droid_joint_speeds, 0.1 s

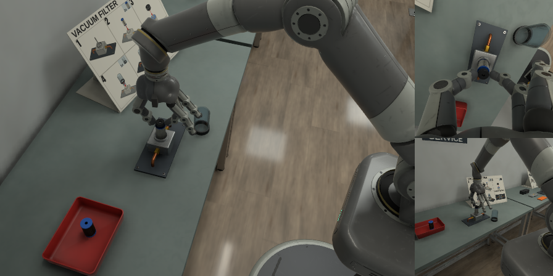R joints -1 45 -2 82 -16 63 136, 699 -1 129, 0 0 -100, -90 -44 0, 25, tips 0 -26 175, 30 108 170, 0 22 177, -30 95 177. Torso joints 826. Camera 277 574 936, 26 -57 -78, -88 -48 5

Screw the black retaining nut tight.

[0.35, 0.01, 0.54, -0.01, -0.49, 0.02, -1.76, 0.83, 0.000, 0.000, 0.000, 0.000, 0.000, 0.000, 0.000, 0.000, 0.000, 0.000, 0.000, 0.000, -0.005]
